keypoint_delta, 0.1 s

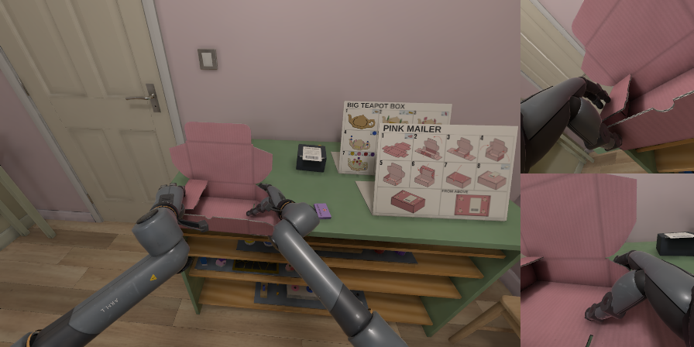R -18 498 548, -69 65 32, 18 -27 95, 76, tips 26 2 125, 28 96 124, 6 93 125, -16 88 121. L -243 449 473, -18 86 48, 18 51 -84, 64, tips 16 -7 123, 27 -88 125, 6 -86 125, -16 -88 121. Base. Camera 1322, 0 57 82, 100 0 0

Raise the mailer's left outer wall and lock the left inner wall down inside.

R498509502503506495502502503t491496499i500497501m500499500r500501500 L521505506465494495466498487t503499501i500501501m500503500r500500501 B500500500
